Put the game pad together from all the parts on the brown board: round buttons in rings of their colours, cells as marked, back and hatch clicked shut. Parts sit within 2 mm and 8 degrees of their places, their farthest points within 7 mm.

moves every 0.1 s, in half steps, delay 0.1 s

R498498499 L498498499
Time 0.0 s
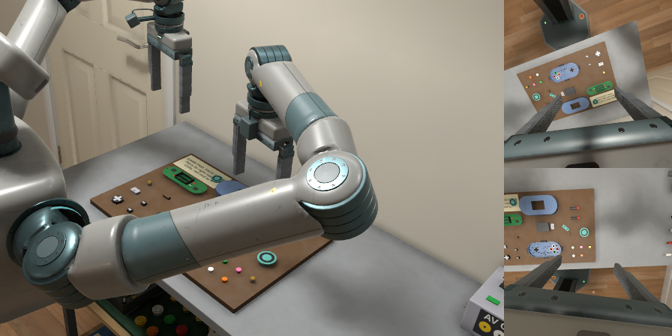C532 R517670497500600500558500419128e539615416 L464658569500600500442500581128e391606610

B496496500
B487487500
B478478500
B475475500
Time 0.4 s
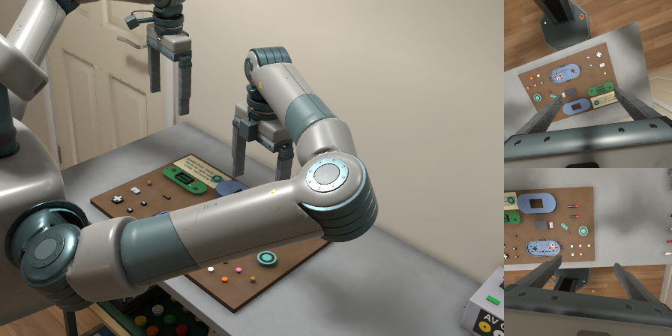C532 R517670494500600499558499419128e539615413 L463659566500600499441500581128e391606607

B480480500
B490491500
hold
hold
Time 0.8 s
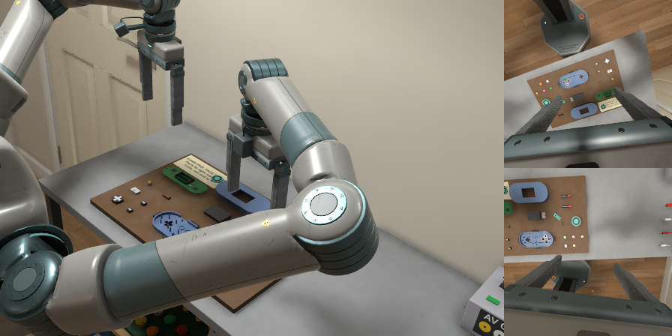C532 R515670482500600500558501419128e537615402 L462658554500600501442499581128e389606596

hold
hold
hold
hold
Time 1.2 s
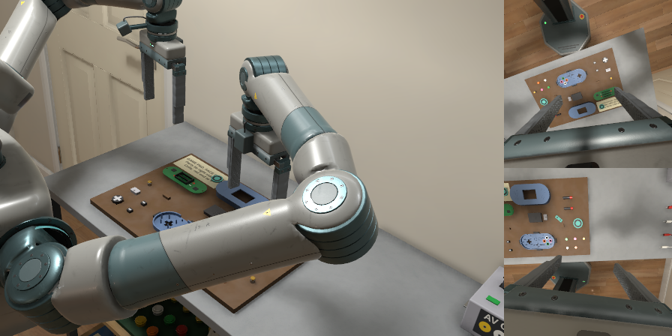C532 R515670484500600500558500419128e537615403 L462658556500600500442500581128e389606597

hold
hold
hold
hold
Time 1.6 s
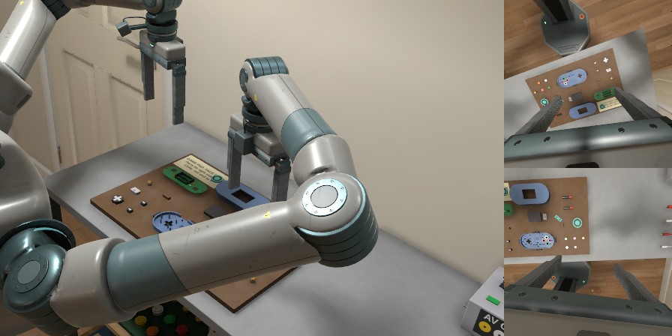C532 R515670484500600500558500419128e537615403 L462658556500600500442500581128e389606596

hold
hold
L498498499500500500460
R501498493 L499498502500498500460
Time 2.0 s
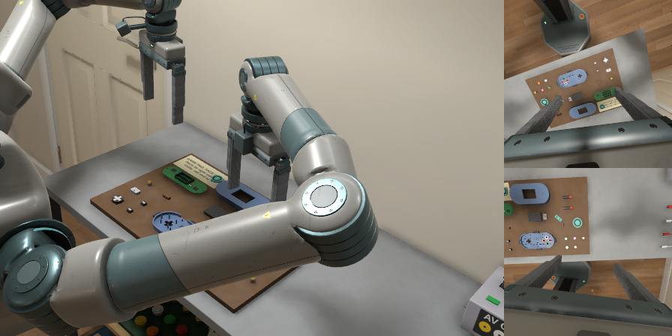C532 R515670484500600500558500419128e537615403 L462658555500600500442500581116e389606596

R504498483 L496498505500496500460
R514498459 L491498513500488500460
R523498433 L484498525500478500460
R534498408 L477498543500464500473
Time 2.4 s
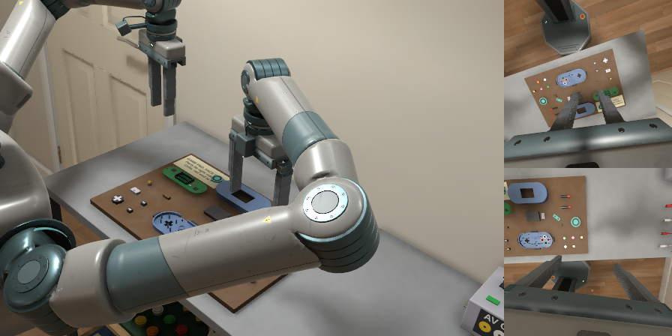C532 R517670479500600500558500419128e537617397 L461658557500600500437500578036e387606597

R539498392e494530393 L471498556500452500500
R543498384e488534385 L467498567500444500500
R544498380e482536385 L463500574500440500500
R544500380e480542388 L462500575500438500500
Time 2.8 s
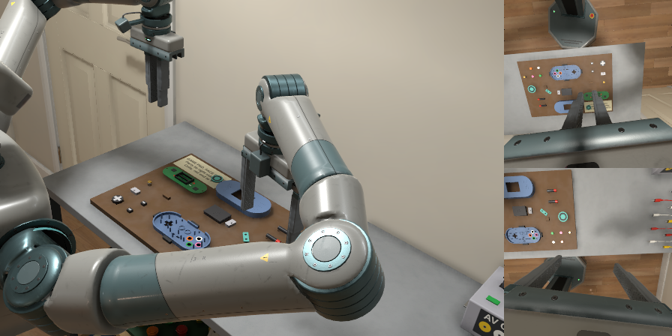C532 R524670461500600501558501419128e536622379 L456658567500600500418500557021e379608599

R544500380e476544393 L461502577500438500500
R543498387e474542401 L462512575502438501500
R537498398 L465536572503442500500
R526498423 L468590562503450500500e455546522
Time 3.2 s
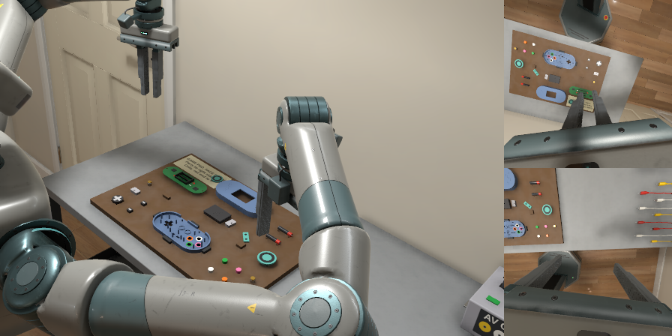C532 R530670445500600501558501419128e532627366 L451659578500600499405500530021e372610601

R516500450 L476652550500460500500e461570530
L483720535500472500500e473596538
R502498491 L488762521500482500500e490610539
L491744508e503604534
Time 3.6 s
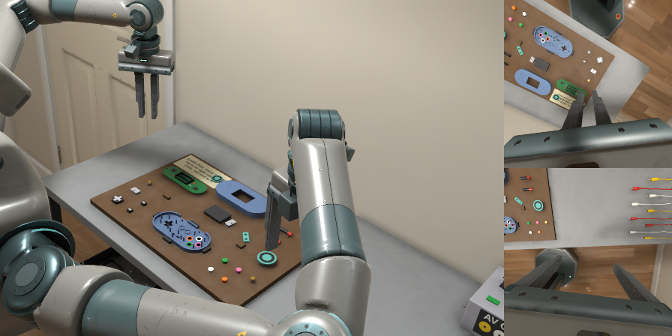C532 R533670437500600500559501419128e530631357 L448684586500600500400500509021e366620605

L493696499e508582525
L495634496
L495588496
L497550497
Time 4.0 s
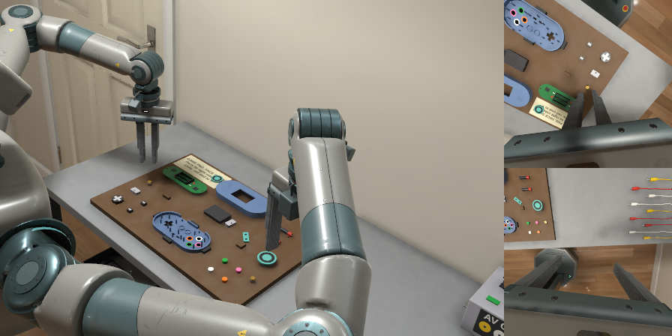C532 R533670437500600500558500419128e529631357 L447717587500600500400500506021e367636610

hold
L498510499
hold
hold
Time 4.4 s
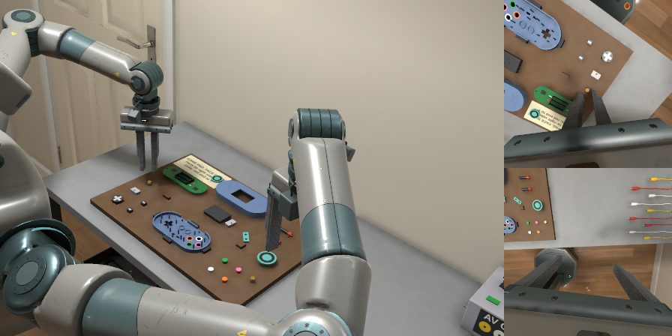C532 R533670437500600500558500419128e529631357 L447720586500600500400500506021e367637610

hold
hold
hold
L498496499
R496496499
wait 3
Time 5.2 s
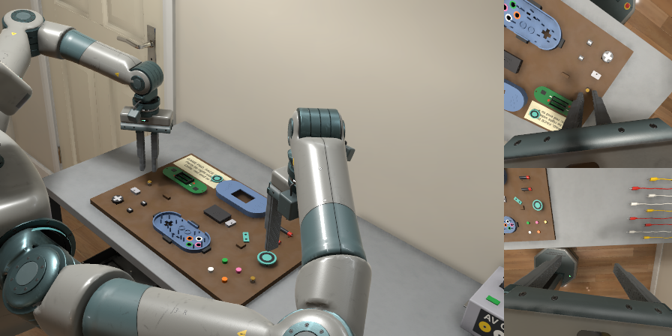C532 R533670437500600500558500419128e529631357 L447720586500600500400500507021e367637610

L497498500
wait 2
L498504499
L498512499
L498518499
L500520500
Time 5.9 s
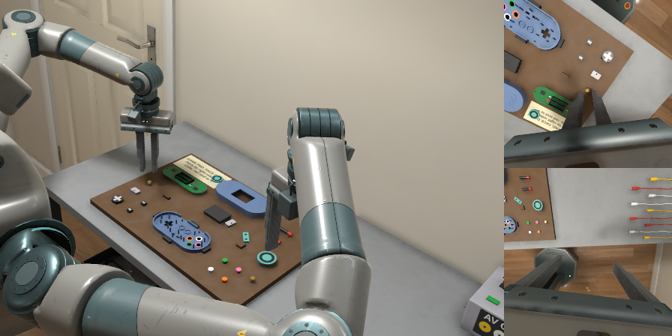C532 R533670437500600500558500419128e529631357 L447721587500600500400500507021e367638611

L500520500
L499520502
L499520502
L499520502
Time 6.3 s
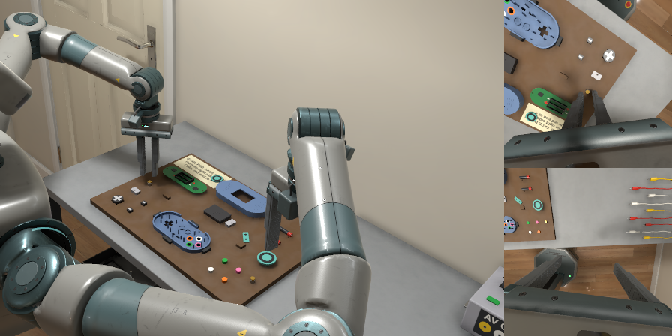C532 R533670437500600500558500419128e529631357 L447724587500600500400500507021e367639611

L500528500
L500534500
L500530500
Le508500499
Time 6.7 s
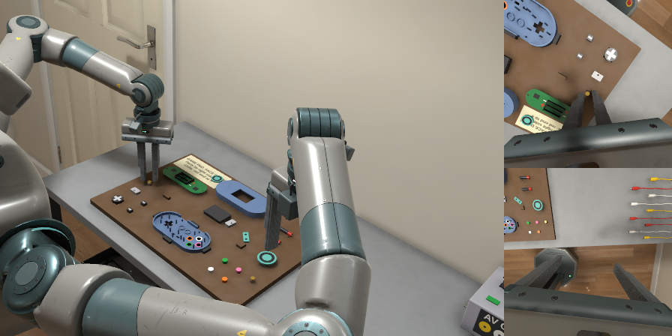C532 R533670437500600500558500419128e529631357 L447730587500600500400500507021e368642611

hold
hold
R498498499 L498498499
hold
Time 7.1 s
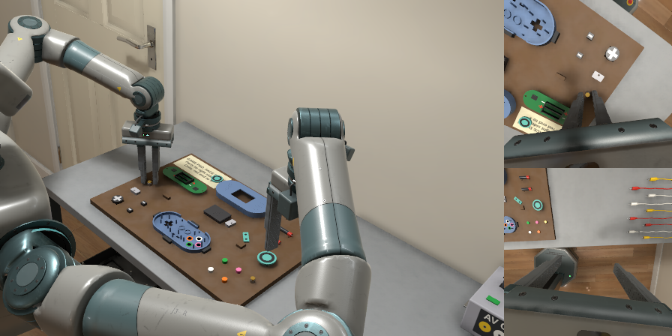C532 R533670437500600500558500419128e529631357 L447731587500600500400500507021e369641611

hold
L498500499500500500497
hold
L498500499500500500497
hold
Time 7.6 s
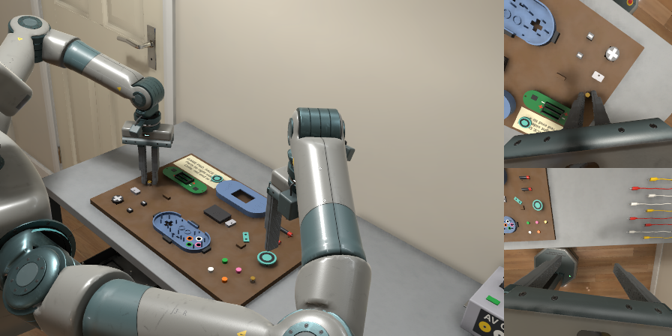C532 R533670437500600500558500419128e529631357 L447731587500600500400500507015e369641611

L497498500500500500497
hold
L498498499500500500497
L498498499
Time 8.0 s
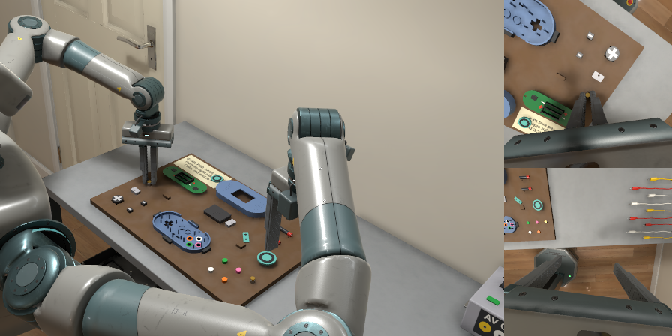C532 R533670437500600500558500419128e529631357 L447731587500600500400500507011e369641611

hold
hold
L498498499500500500497
L498498499500500500507
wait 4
L498492499
L498484499
L501470496500498500500
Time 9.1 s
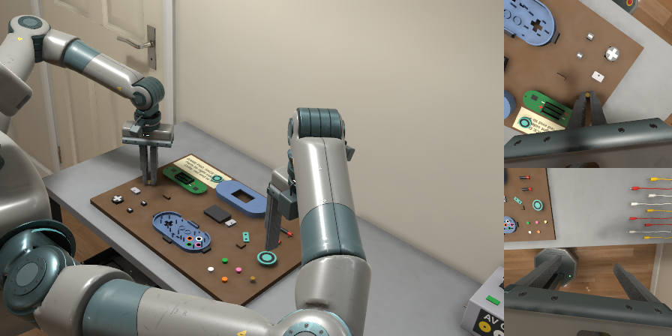C532 R533670437500600500558500419128e529631357 L447730587500600500400500507011e369641611

L505460488500494500500
L515462470500484500500
L527468447500472500500
L544480417500456500500
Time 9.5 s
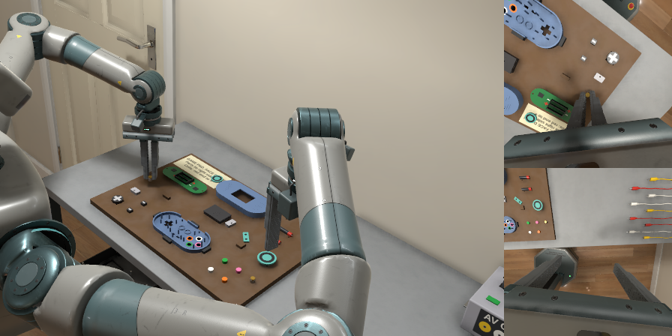C532 R533670437500600500558500419128e529631357 L449725584500600500400500502011e369639611

L559488390500442500500e611468484
L572494369500432500500e633466476
L576496358500426500500e648464465
L576498358498424499500e651472455
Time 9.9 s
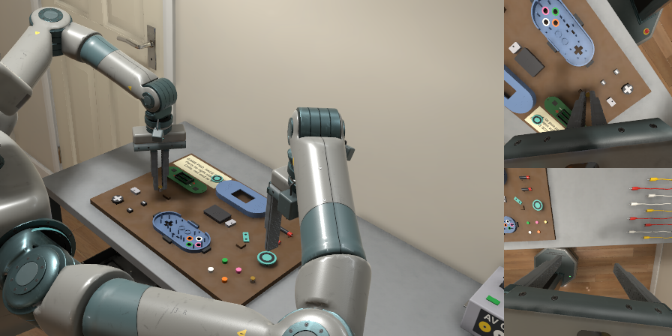C532 R533670437500600500558500419128e529631357 L460723565499600501406500466011e390633607

L572498362498426499500e643476449
L561500382498436499500e624482450
L550500404498448499500
L534500435498464499500
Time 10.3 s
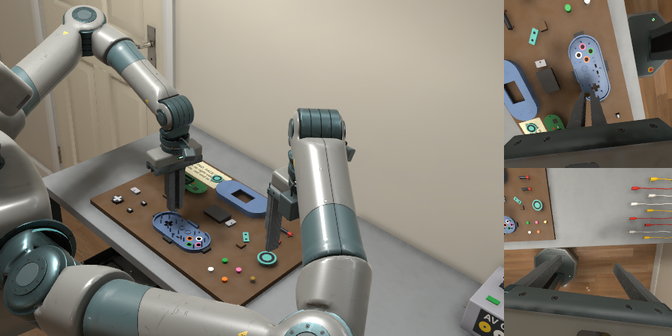C532 R533670437500600500558500419128e529631357 L470723547499600500422500437011e407629601

L520502462
L507504482498490499500
L501506493
hold
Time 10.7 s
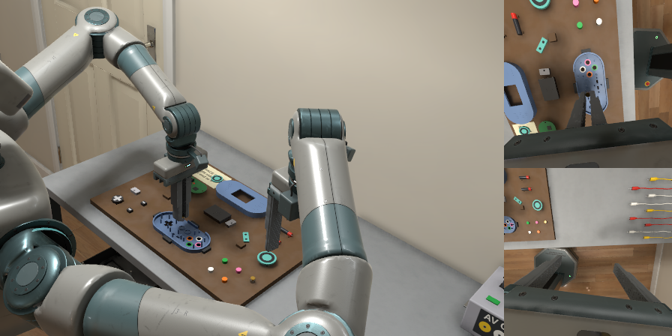C532 R533670437500600500558500419128e529631357 L474724540500600500431500428011e416629597

hold
L497500500
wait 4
L496500502
hold
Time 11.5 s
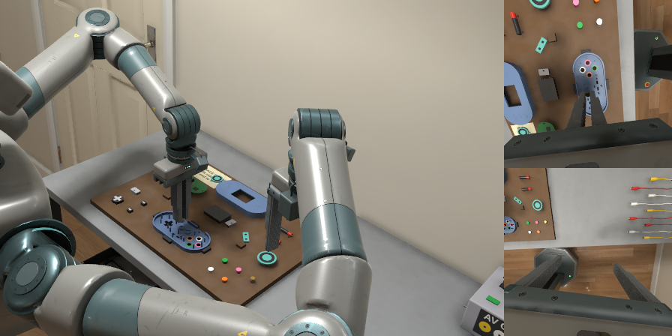C532 R533670437500600500558500419128e529631357 L474725540500600500431500428011e416629597

hold
L497506503
L497516503
L497524503
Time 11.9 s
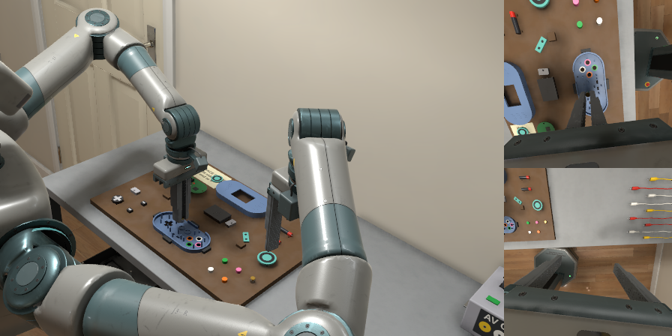C532 R533670437500600500558500419128e529631357 L473726540500600500431500428011e416630597

R497498500 L497526500
L497522500501500498500
L497516500
hold
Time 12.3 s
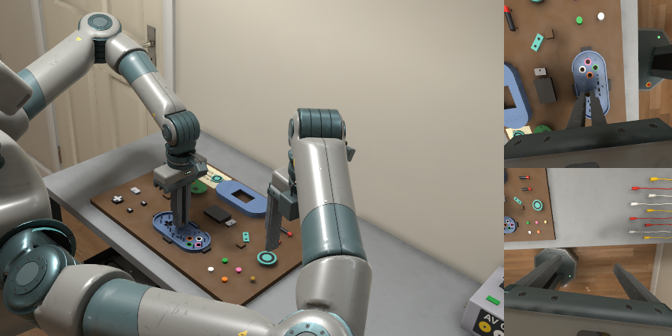C532 R533670437500600500558500419128e529631357 L473729540500600500431500428011e417632597

hold
hold
hold
L497498500500500500510
L497498500500500500504
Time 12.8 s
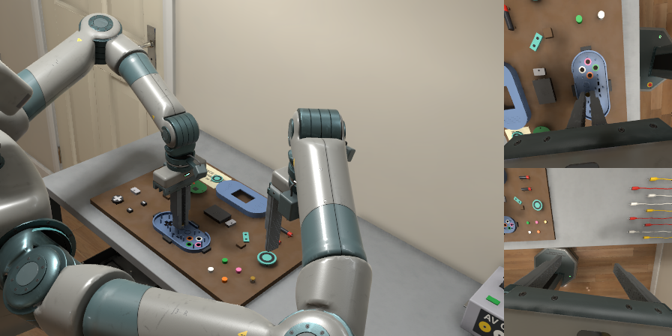C532 R533670437500600500558500419128e529631357 L473730540500600500431500428011e417633597

L497498500500500500497
hold
hold
hold
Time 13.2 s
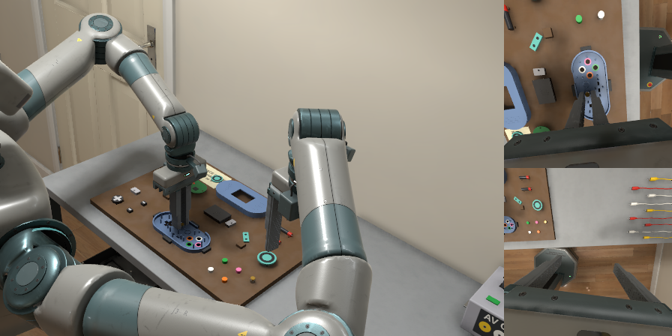C532 R533670437500600500558500419128e529631357 L473730540500600500431500428015e417633597

hold
L498498499500500500497
hold
hold
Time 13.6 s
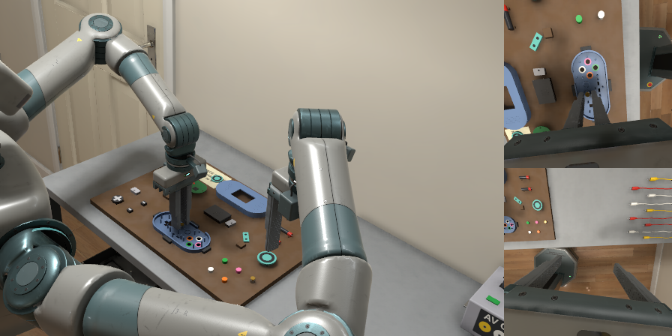C532 R533670437500600500558500419128e529631357 L473730540500600500431500428015e418633597

hold
L497494500
L497488500
L497480500
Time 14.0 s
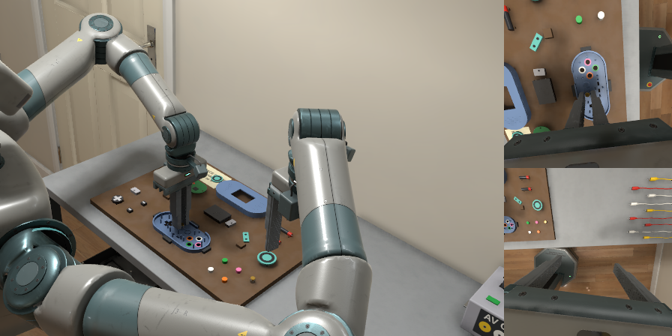C532 R533670437500600500558500419128e529631357 L473729540500600500431500428015e418632597

L496476502
L492478506
L484484513
L462488533500498500500e451490521
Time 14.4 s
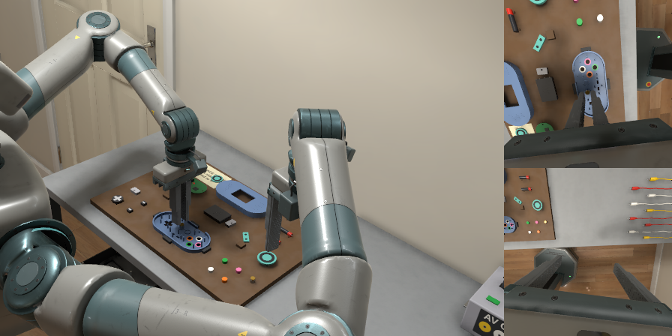C532 R533670437500600500558500419128e529631357 L473726541500600500431500428015e416631598

L435492555e419496534
L403494580e378502548
L382498596e347514554
L380500598e342518547
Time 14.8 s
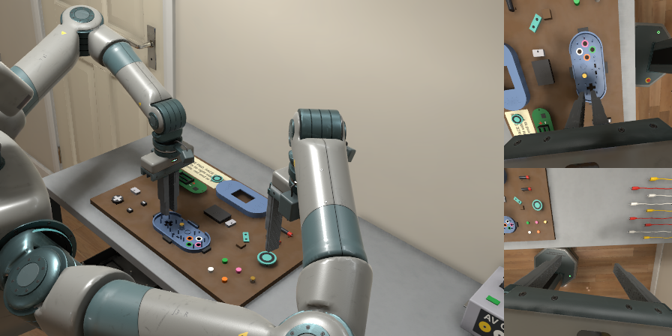C532 R533670437500600500558500419128e529631357 L463725550500600500431500427015e405630602

L392502587500498500500
L423502560
L452502538
L476504519
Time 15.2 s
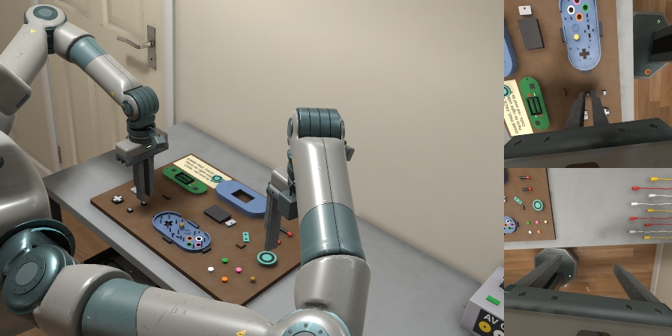C532 R533670437500600500558500419128e529631357 L446726563501600500432500427015e379634609

L488506508
hold
L497504500
hold
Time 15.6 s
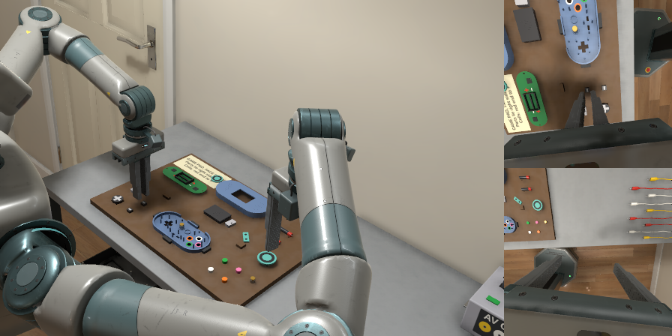C532 R533670437500600500558500419128e529631357 L445727564500600500432500427015e377634609

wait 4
L498498499
hold
hold
L500506497500500500504
L501514498500502500500
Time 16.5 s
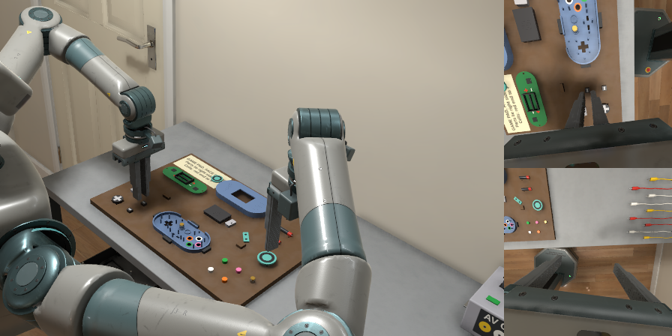C532 R533670437500600500558500419128e529631357 L445727564500600500432500427016e377635609

L501524498
L500526500
L497522500
hold
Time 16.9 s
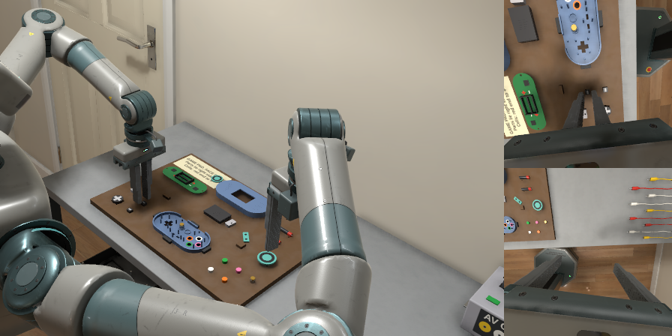C532 R533670437500600500558500419128e529631357 L446730564500600500432500427019e379637610

hold
hold
hold
L500500500500500500497
hold
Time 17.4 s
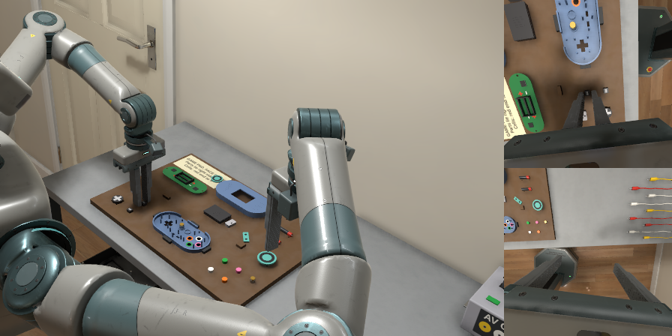C532 R533670437500600500558500419128e529631357 L445732564500600500432500427019e379637610

L498500499500500500497
L498498499
L498498499500500500497
hold
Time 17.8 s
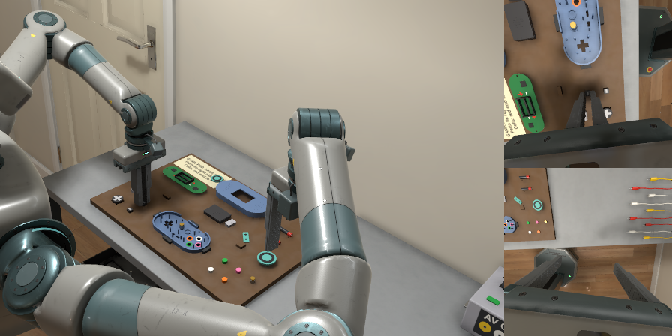C532 R533670437500600500558500419128e529631357 L446732564500600500432500427011e379637610

L497498500500500500497
hold
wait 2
L498494499
L498488499
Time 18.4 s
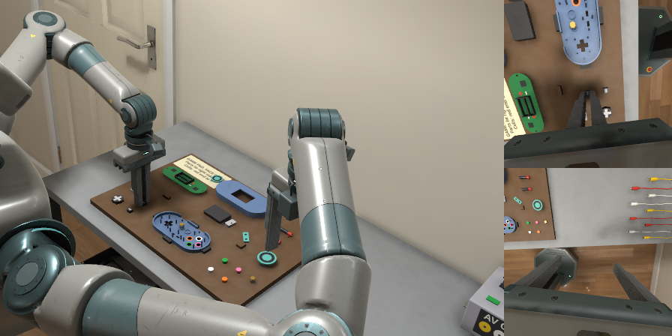C532 R533670437500600500558500419128e529631357 L445732564500600500432500427011e379637610

L498482499
L498476499
L502468494e505478494
L510460485e515470492
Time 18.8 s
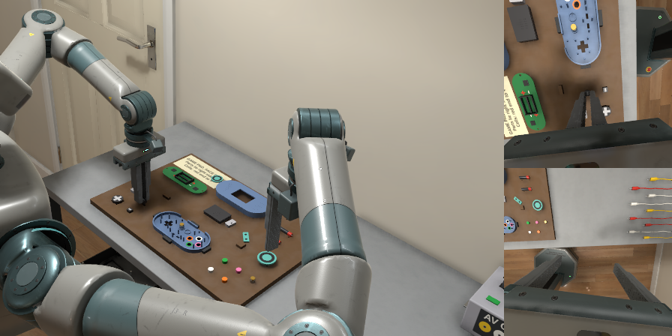C532 R533670437500600500558500419128e529631357 L446729564500600500432500427011e378636610

L529462459e551468486
L550470432e589468479
L576482402e635468465
L591490380e662474451
